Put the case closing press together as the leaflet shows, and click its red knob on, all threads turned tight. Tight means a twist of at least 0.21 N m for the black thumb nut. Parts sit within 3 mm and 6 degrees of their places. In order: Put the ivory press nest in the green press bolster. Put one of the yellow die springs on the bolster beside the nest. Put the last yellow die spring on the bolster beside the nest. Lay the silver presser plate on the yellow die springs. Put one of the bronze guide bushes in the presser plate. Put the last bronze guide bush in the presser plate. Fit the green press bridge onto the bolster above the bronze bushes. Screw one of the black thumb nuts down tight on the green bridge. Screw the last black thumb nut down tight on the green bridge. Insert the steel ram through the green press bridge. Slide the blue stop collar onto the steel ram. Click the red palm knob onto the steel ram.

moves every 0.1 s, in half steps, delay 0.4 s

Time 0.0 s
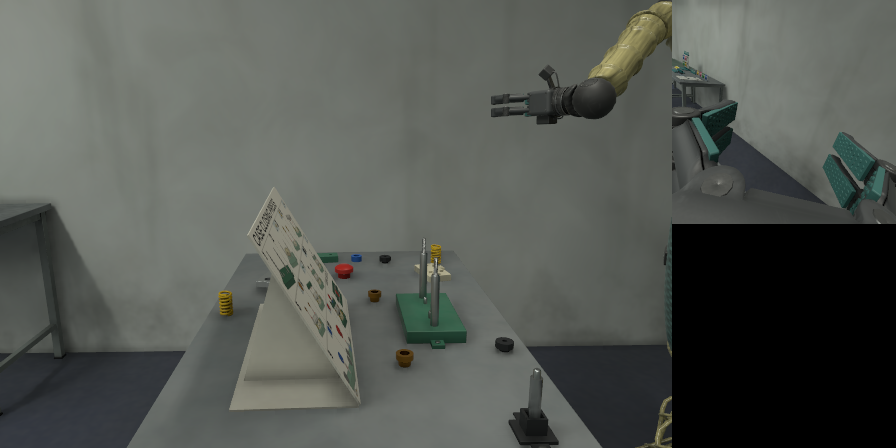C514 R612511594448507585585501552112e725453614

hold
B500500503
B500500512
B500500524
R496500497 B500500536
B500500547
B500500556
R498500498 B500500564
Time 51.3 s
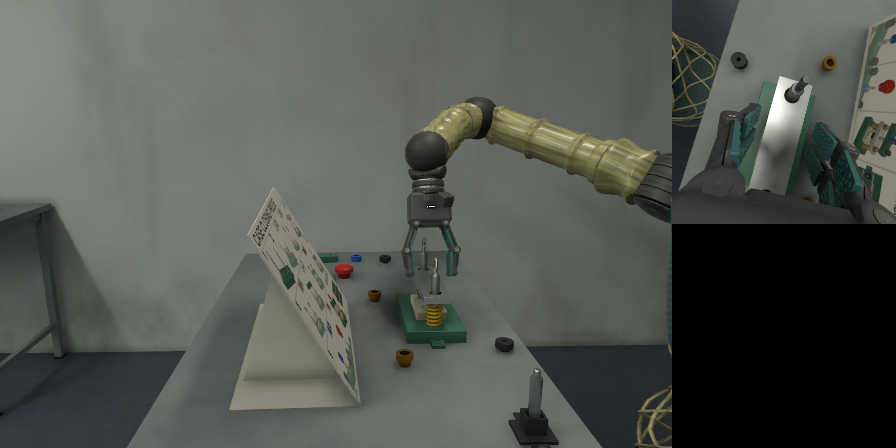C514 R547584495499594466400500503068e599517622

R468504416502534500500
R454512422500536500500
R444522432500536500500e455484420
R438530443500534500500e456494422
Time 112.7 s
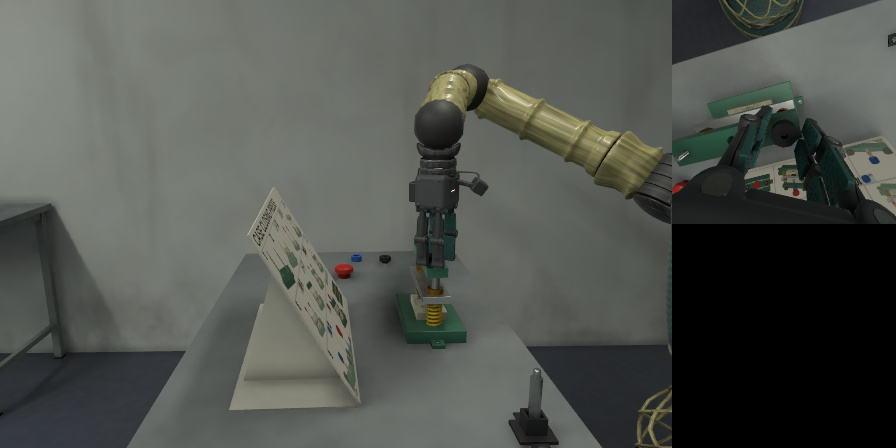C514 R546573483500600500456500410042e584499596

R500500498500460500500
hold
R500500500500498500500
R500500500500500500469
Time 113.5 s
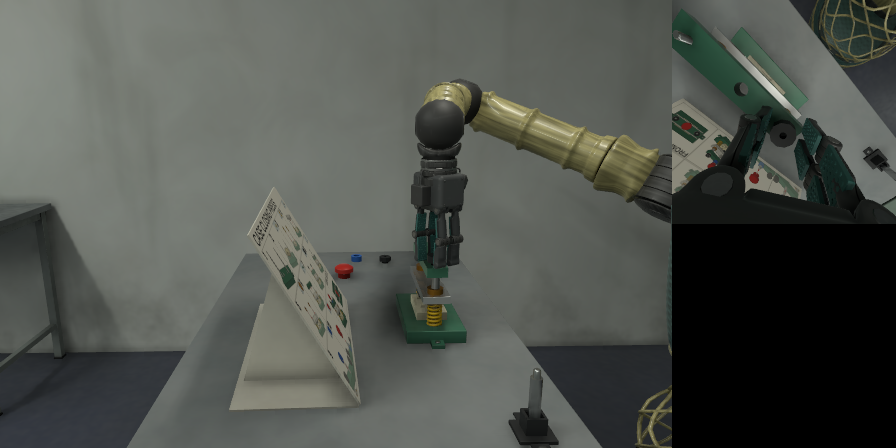C514 R547573483500600500548500412042e582508598

hold
R500500498500542500500
R500500498500586500500
R500500498500602500500
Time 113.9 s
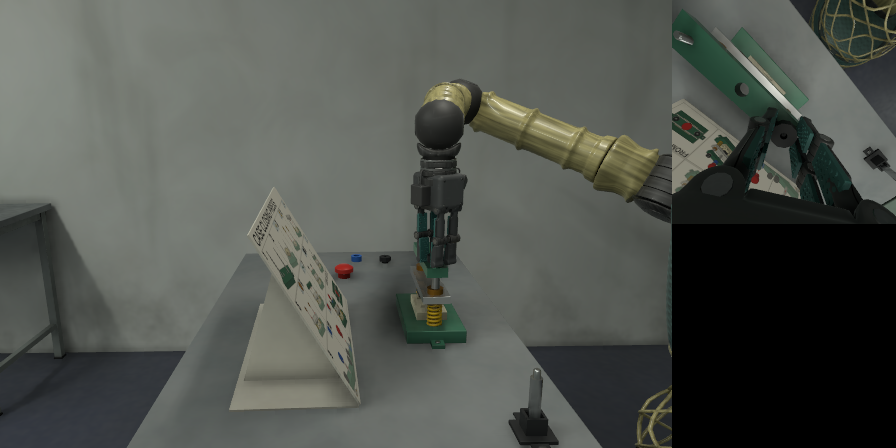C514 R547573483500600500548500412027e582508598

R500500498500602500500
R500500498500602500500e509474494
R500500498500602500500
R500500498500602500500
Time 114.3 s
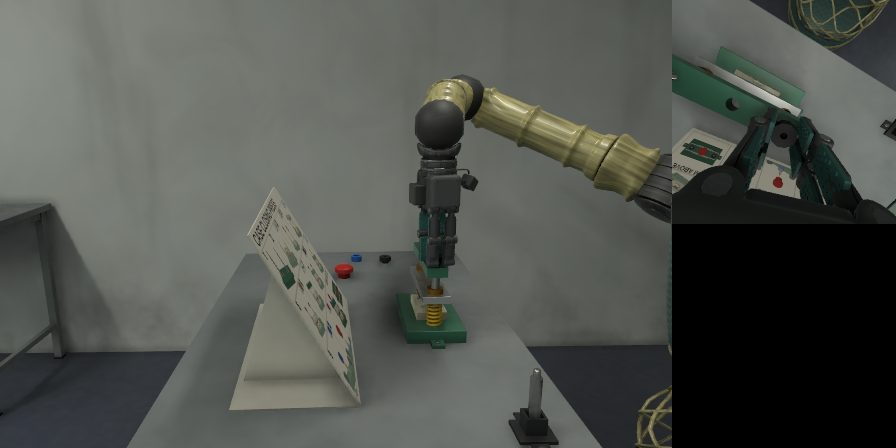C514 R547573483500600500509500400027e583505597

R500500498500604500500
R500500498500602500500
R502500498500602500500
R502500498500604500500
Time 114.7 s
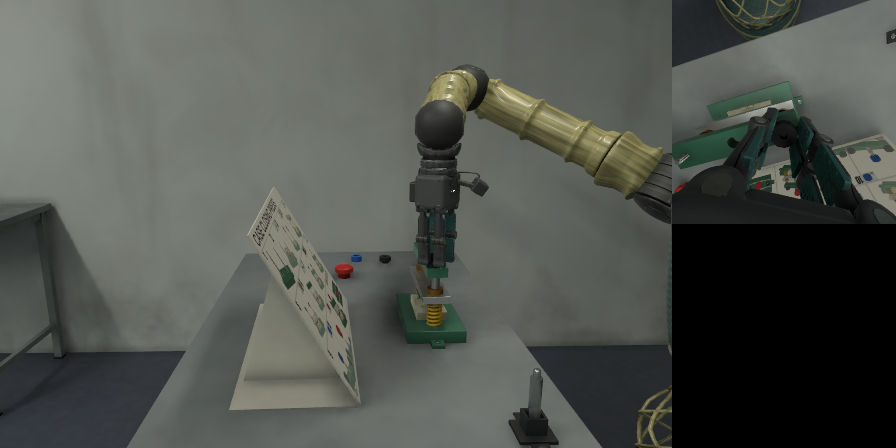C514 R546573483499600500437499422027e585499596

R502500498500602500500e513470488
R502500498500602500500
R502500498500602500500
R502500498500602500500
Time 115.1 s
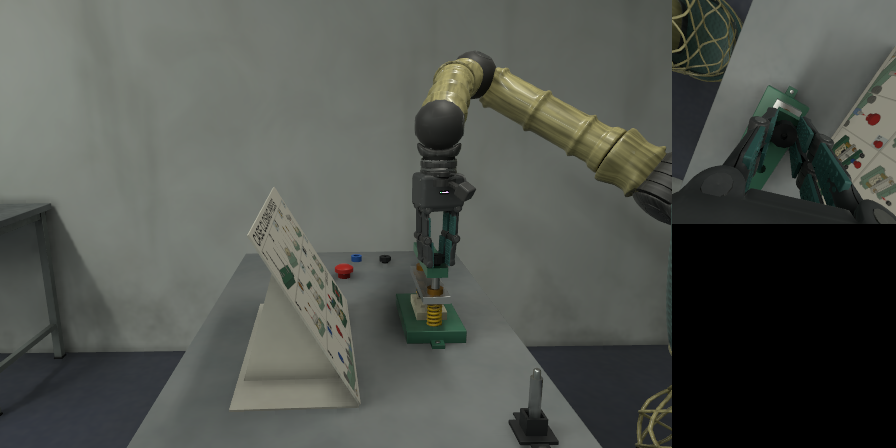C514 R546574483499600500401499489027e588491593

R502500498500602500500
R502500498500602500500
R502500498500604500500
R503500496500604500500
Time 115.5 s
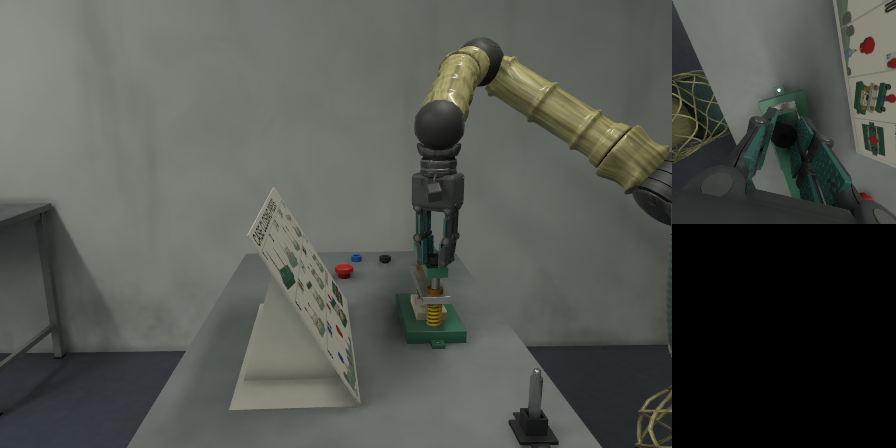C514 R546574483499600500428500569027e592481589

R503500496500594500500
R503500496500560500500
R503498496500524500500
hold
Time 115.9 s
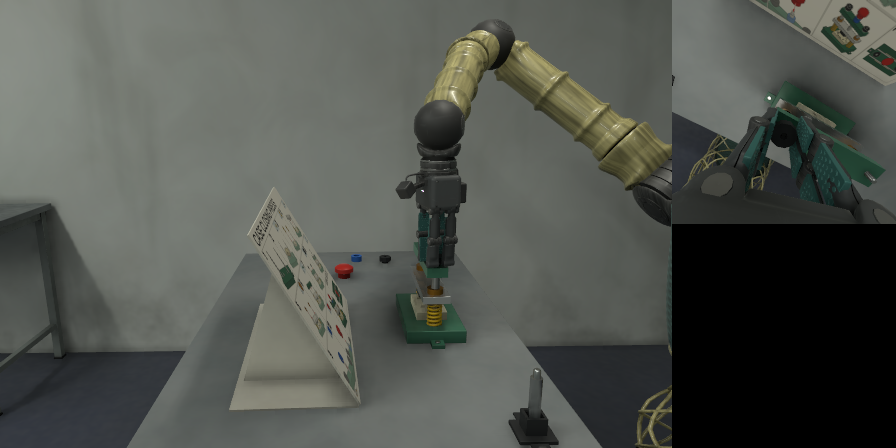C514 R546574483500600500496500600027e597472583

R500498498
R500498498500506500500
R501498496500522500500
R501498496500536500500
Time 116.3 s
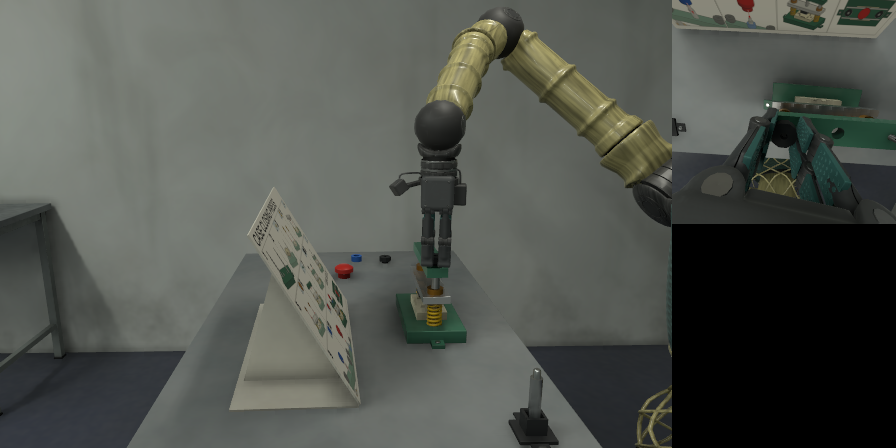C514 R546574483499600500522500598027e599468580

R501498496500528500500
R503498496500514500500
hold
hold
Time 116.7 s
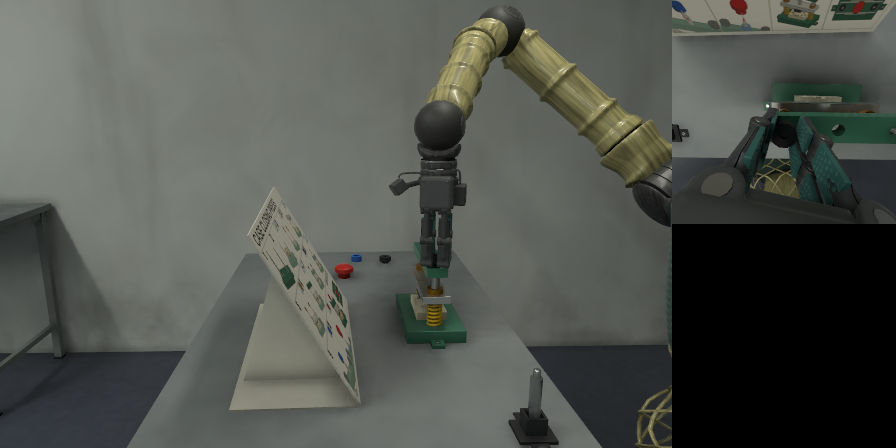C514 R546574483499600500531500595027e599467579

R500496498498504500520
hold
hold
R502500498
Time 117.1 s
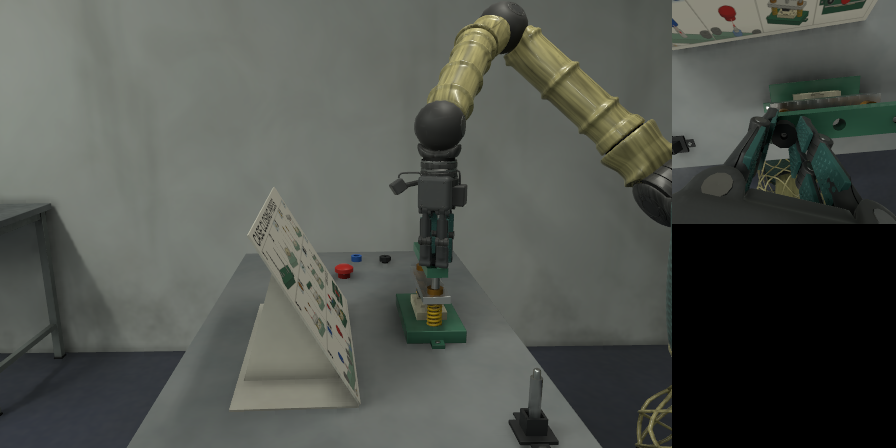C514 R546574483499600500539500592026e600465578

R500498498
R500476500
R500448502500498500500
R500422508502494502500
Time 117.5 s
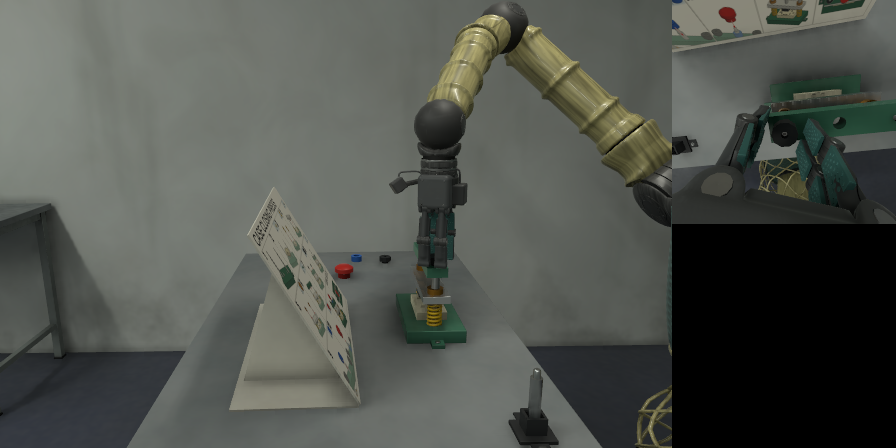C514 R547574483499600499540501591046e600465578

R499408516501488504500
R497404534502482509500
R494412552504476513500
R492432570505472517500
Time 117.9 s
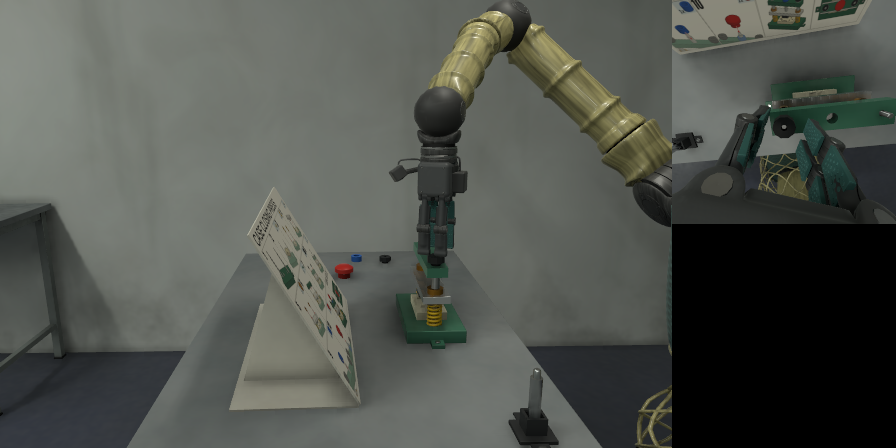C514 R546566483499600499539501592046e602464579

R489454586506470520512
R489476596507470518500
R488494600509470518500
R488510602511470518500
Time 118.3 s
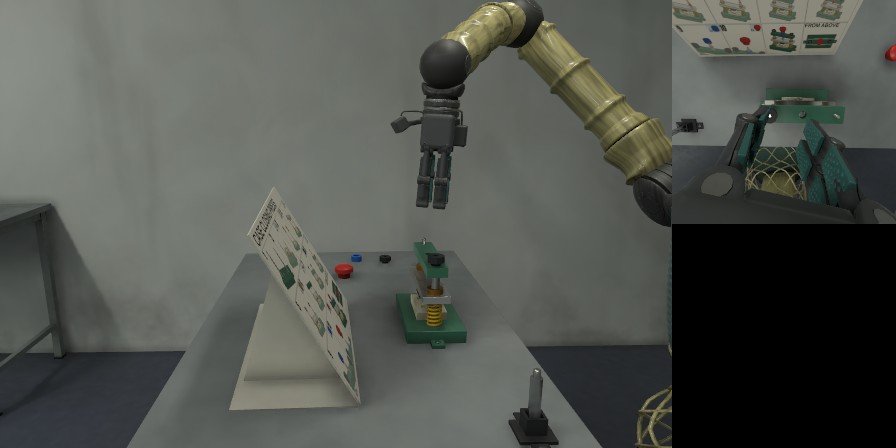C514 R545545494489599501522502598046e615462592

R489520604511470516500
R489530604512470513500
R488536602512470511500e535580582
R491542598513470507500
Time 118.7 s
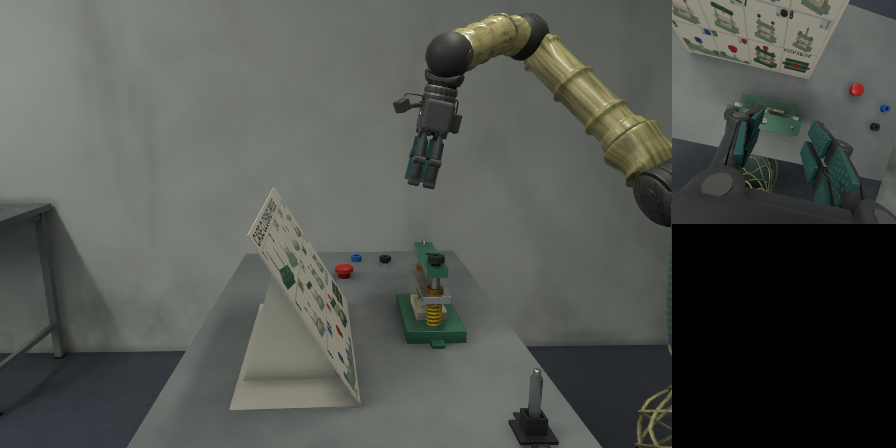C514 R543542516475597502499498600058e626471611

R491546596513470505500
R491548594512470500500
R491552594511470496500e525592558
R492556592512470492500e515614558
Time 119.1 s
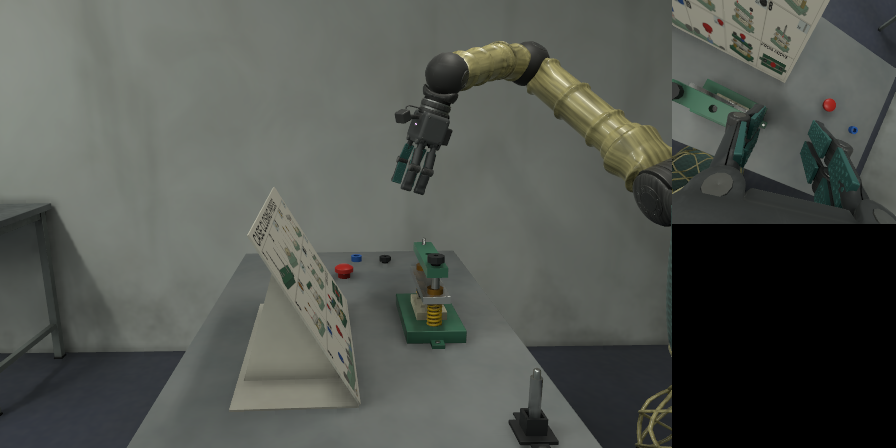C514 R540550538467594503477489597058e635488630

R492558592511470488500e506632552
R492560590509470485500e506624540
R493560588507470483500e515592529
R493560584508470481500
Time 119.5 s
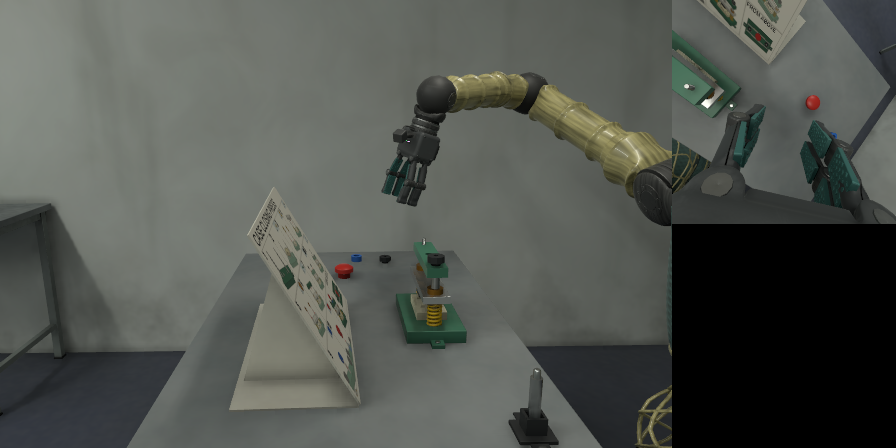C514 R538559556467594502458483589058e640503640

R494560582506470481500
R494562580504470480500
R495564578504470480500
R493562574502470482500
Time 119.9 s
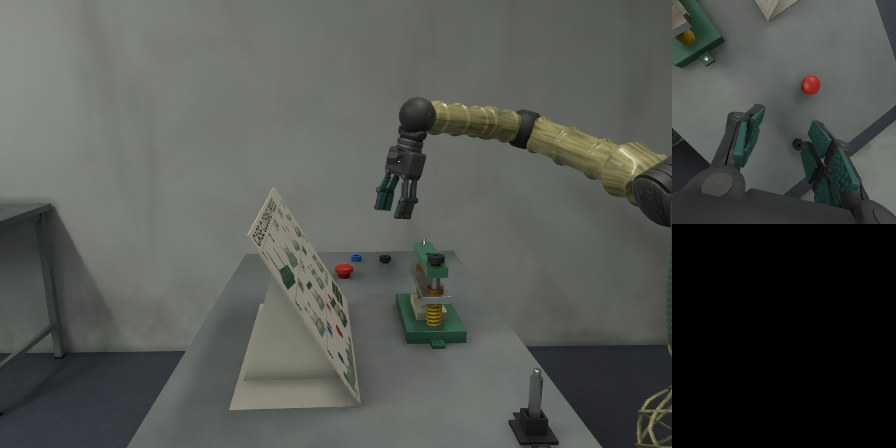C514 R536573578479598501434485573058e643530650

R495560566501472484500
R498550549502478488500
R498536528502486492500
R500518512
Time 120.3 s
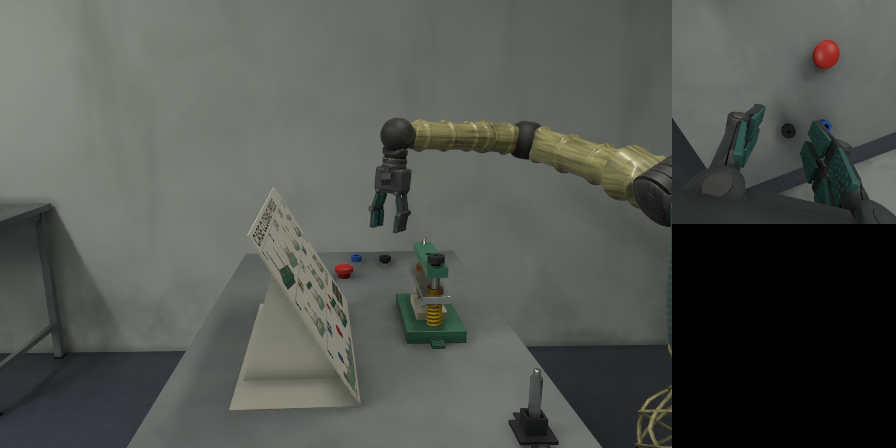C514 R535585594492600500419493558058e645536652

R500504502502498500500
hold
hold
hold
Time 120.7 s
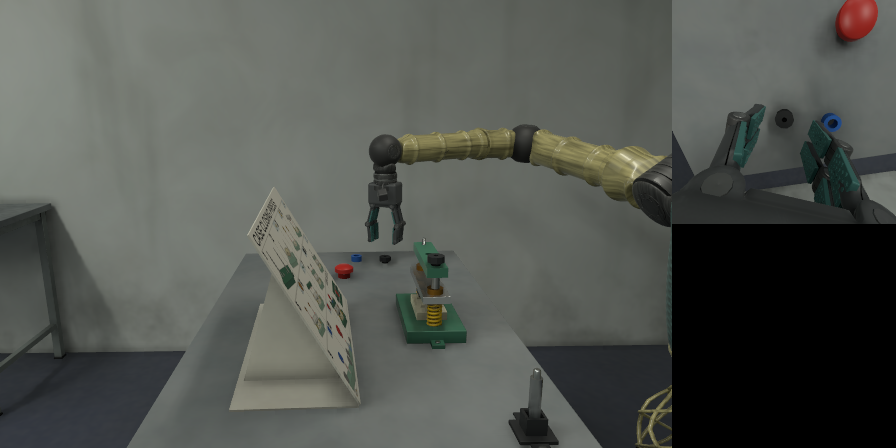C514 R534596603500600499411500546058e645539652

hold
R502516498
R501536496
R500546498
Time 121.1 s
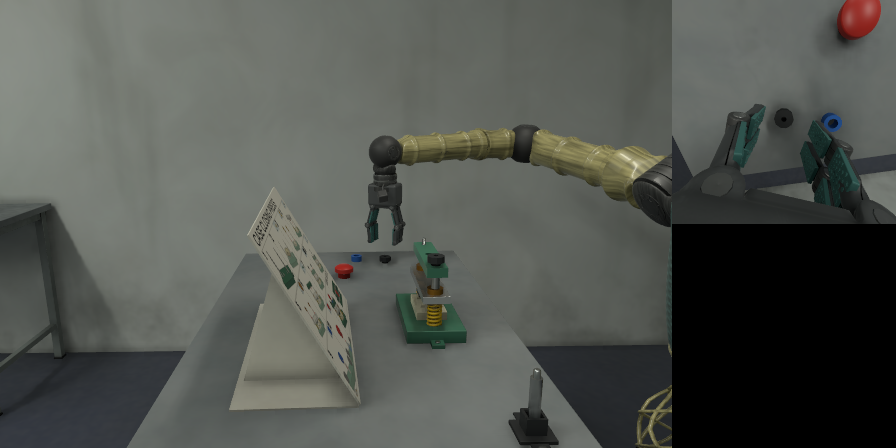C514 R534596603500600500411500545058e645539652

R500546498
R502536498
R500522498500500500489
R500510498
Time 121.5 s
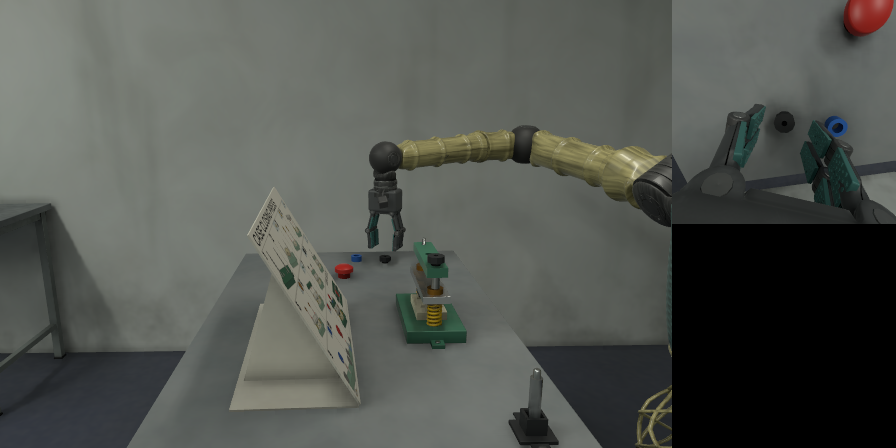C514 R534601603500600500411500545058e644540652

R500504498
hold
hold
R500498498500500500464
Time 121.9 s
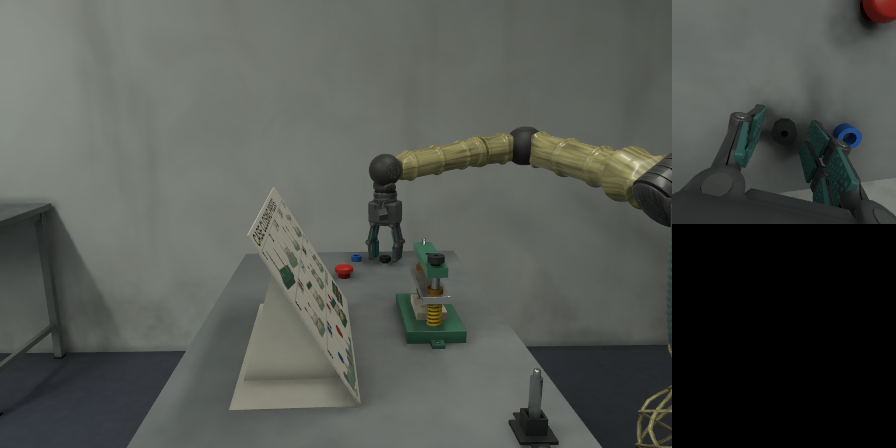C514 R534608603500600500411500545048e644541652

hold
hold
hold
hold
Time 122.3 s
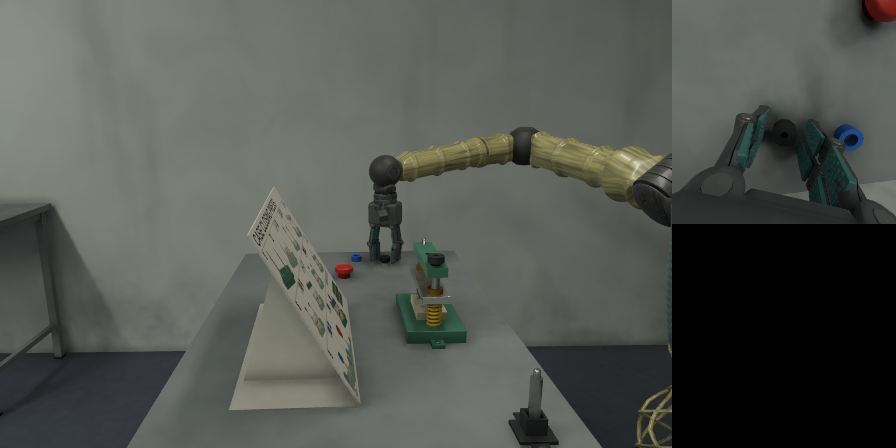C514 R534609603500600500411500545044e644541652

hold
R501478496
R502458488500498500500
R503444466500490500500
R505444444500482500500
R506446430500474500500
